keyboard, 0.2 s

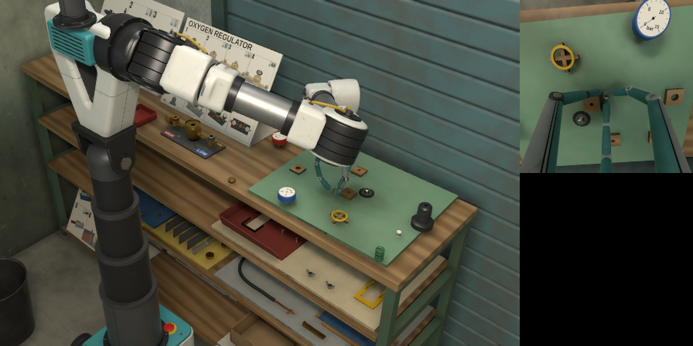R 215 1087 1430, 0 100 0, -24 0 97, 26, tips 0 -19 200, 16 10 200, -17 10 200. Base. Camera 1971, 0 59 81, 100 -1 0

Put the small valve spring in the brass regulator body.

> f1 x1
